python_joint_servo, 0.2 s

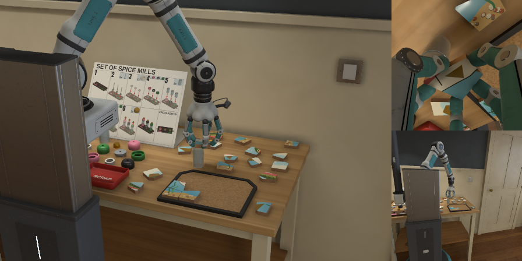R joints 52 26 124 1 31 131, 323 -330 109, -1 1 -100, -100 6 1, 43, tips 0 -28 146, 34 -11 146, 16 22 146, -20 27 146, -35 -10 147. Torso joints 783. Base. Camera -1044 -851 781, 85 34 -40, 37 -93 -1
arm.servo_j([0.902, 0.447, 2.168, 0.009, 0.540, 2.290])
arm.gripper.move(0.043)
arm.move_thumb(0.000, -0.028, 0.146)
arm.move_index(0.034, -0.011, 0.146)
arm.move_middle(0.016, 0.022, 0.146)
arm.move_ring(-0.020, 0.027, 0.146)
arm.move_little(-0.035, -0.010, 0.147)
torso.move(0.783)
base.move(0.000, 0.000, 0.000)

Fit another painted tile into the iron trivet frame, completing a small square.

arm.servo_j([1.027, 0.433, 2.238, -0.008, 0.490, 2.201])
arm.gripper.move(0.028)
arm.move_thumb(0.000, -0.020, 0.143)
arm.move_index(0.021, -0.007, 0.142)
arm.move_middle(0.010, 0.012, 0.141)
arm.move_ring(-0.012, 0.020, 0.142)
arm.move_little(-0.023, -0.010, 0.143)
